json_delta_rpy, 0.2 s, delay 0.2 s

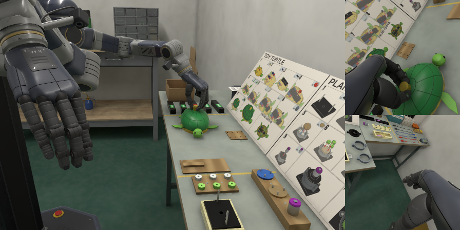R 493 -316 245, 0 0 -100, 89 -45 0, 96, tips 15 -12 123, 21 106 124, 4 106 125, -13 107 122, -28 104 102. L 551 333 77, 1 0 -100, -100 9 -1, 9, tips 15 -32 124, 24 -57 125, 5 -55 125, -10 -43 56, -22 -41 51. Camera 755 -599 436, -28 88 -38, 95 32 3

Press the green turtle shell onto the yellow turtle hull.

{"right": {"position": {"x": -0.3, "y": -0.5, "z": 0.0}}, "left": {"position": {"x": 0.1, "y": -0.7, "z": -3.6}, "grip": 0.00, "index": {"index_x": 0.5, "index_y": -1.2, "index_z": 0.1}, "middle": {"middle_x": 0.0, "middle_y": 0.6, "middle_z": -1.3}}}
